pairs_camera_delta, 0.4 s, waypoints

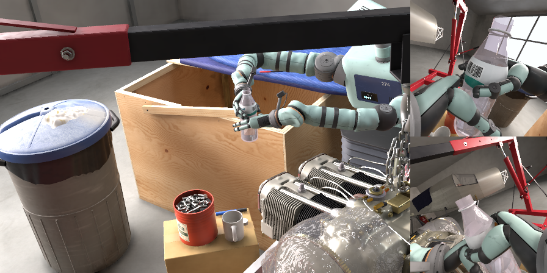R 164 -85 1784, 57 61 -55, -82 36 -44, 41, tips 12 14 104, 17 73 106, 3 63 106. L 152 -51 1839, -35 4 93, 88 -32 35, 81, tips 13 11 103, 18 -90 104, 3 -90 105. Camera 1873, -13 -87 -48

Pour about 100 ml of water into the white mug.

R: position x=+0 y=+0 z=+0 rotation rx=+0.1 ry=+0.0 rz=+0.0 grip=-15 thumb thumb_x=+1 thumb_y=+20 thumb_z=-3 index index_x=+0 index_y=-7 index_z=+1 middle middle_x=+1 middle_y=-15 middle_z=-5 | L: thumb thumb_x=+0 thumb_y=-1 thumb_z=+0 index index_x=-1 index_y=+2 index_z=+0 middle middle_x=+0 middle_y=+0 middle_z=+0
